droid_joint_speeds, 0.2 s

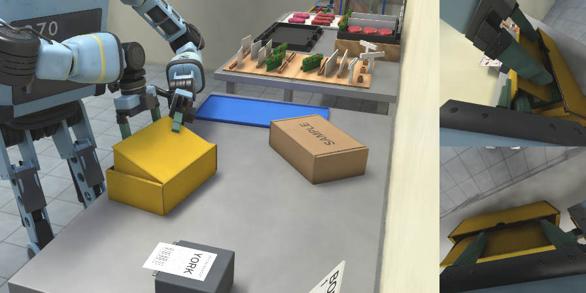R joints 93 6 -104 105 -118 78 -89, 362 53 107, 21 5 -98, -23 97 0, 110. L joints 18 49 -44 118 -151 3 -66, 404 118 117, 64 -74 -18, -33 -5 -94, 8. Torso joints 489. Base. Camera 1293 -691 659, -60 67 -44, 73 68 2

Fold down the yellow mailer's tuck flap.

[0.23, 0.12, 0.27, 0.25, 0.58, 0.26, -0.15, 0.00, 0.01, 0.00, -0.02, -0.03, -0.01, -0.06, -0.02, 0.99, 0.000, 0.000, 0.000, 0.00]
